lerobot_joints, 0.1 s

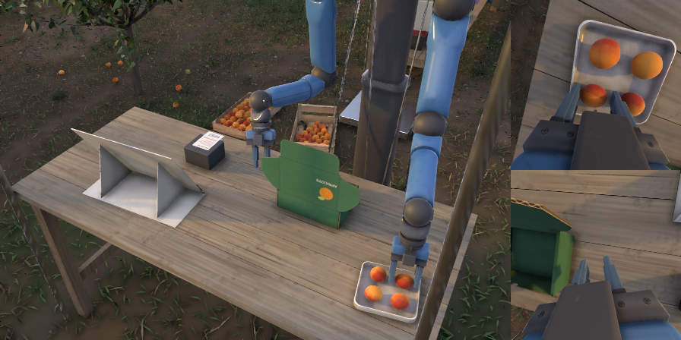R joints 18 -15 115 17 -84 -35, 403 -249 115, 34 20 -92, 33 -94 -9, 29. L joints 13 20 62 0 -71 0, 585 332 38, 20 5 -98, 22 -98 0, 57. Torso joints 798. Base. Camera 1532 458 1120, -66 -43 -61, -52 85 -3
{"right_j1.pos": 17.7, "right_j2.pos": -15.4, "right_j3.pos": 115.2, "right_j4.pos": 17.3, "right_j5.pos": -84.0, "right_j6.pos": -35.3, "right_grip.pos": 31, "left_j1.pos": 12.9, "left_j2.pos": 20.5, "left_j3.pos": 61.9, "left_j4.pos": -0.2, "left_j5.pos": -70.5, "left_j6.pos": -0.1, "left_grip.pos": 61, "t1.pos": 798.4, "forward.pos": 0.0, "left.pos": 0.0, "turn_left.pos": 0.0}

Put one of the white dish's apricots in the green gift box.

{"right_j1.pos": 17.7, "right_j2.pos": -15.4, "right_j3.pos": 115.2, "right_j4.pos": 17.4, "right_j5.pos": -84.0, "right_j6.pos": -35.3, "right_grip.pos": 31, "left_j1.pos": 12.8, "left_j2.pos": 20.6, "left_j3.pos": 61.3, "left_j4.pos": -0.2, "left_j5.pos": -69.9, "left_j6.pos": 0.0, "left_grip.pos": 61, "t1.pos": 798.4, "forward.pos": 0.0, "left.pos": 0.0, "turn_left.pos": 0.0}
